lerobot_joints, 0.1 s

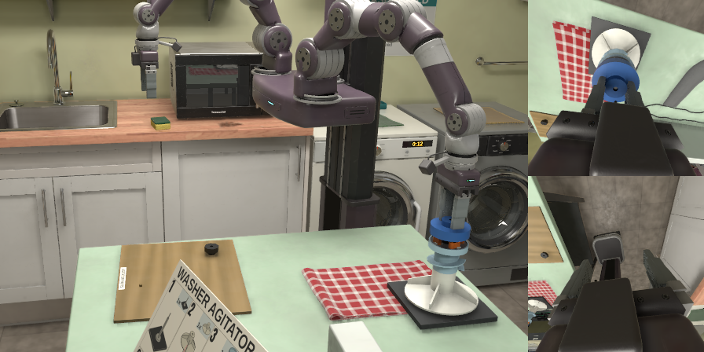R joints -3 23 14 99 0 44 3, 458 -167 356, 0 -1 -100, 0 -100 1, 94. L joints 106 45 29 65 1 41 70, -71 652 216, 1 0 -100, 6 100 0, 38. Torso joints 937. Base. Camera 734 1714 761, -31 -89 -34, -95 32 2
{"right_j1.pos": -3.1, "right_j2.pos": 23.0, "right_j3.pos": 14.1, "right_j4.pos": 99.1, "right_j5.pos": -0.3, "right_j6.pos": 43.5, "right_j7.pos": 3.3, "right_grip.pos": 100, "left_j1.pos": 106.0, "left_j2.pos": 45.5, "left_j3.pos": 28.7, "left_j4.pos": 64.6, "left_j5.pos": 0.6, "left_j6.pos": 41.1, "left_j7.pos": 70.1, "left_grip.pos": 40, "t1.pos": 936.6, "forward.pos": 0.0, "left.pos": 0.0, "turn_left.pos": 0.0}

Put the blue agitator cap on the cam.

{"right_j1.pos": -3.1, "right_j2.pos": 23.0, "right_j3.pos": 14.1, "right_j4.pos": 99.2, "right_j5.pos": -0.3, "right_j6.pos": 43.5, "right_j7.pos": 3.3, "right_grip.pos": 100, "left_j1.pos": 106.1, "left_j2.pos": 47.0, "left_j3.pos": 29.0, "left_j4.pos": 63.9, "left_j5.pos": 0.6, "left_j6.pos": 39.8, "left_j7.pos": 70.0, "left_grip.pos": 0, "t1.pos": 936.6, "forward.pos": 0.1, "left.pos": 0.0, "turn_left.pos": 0.0}
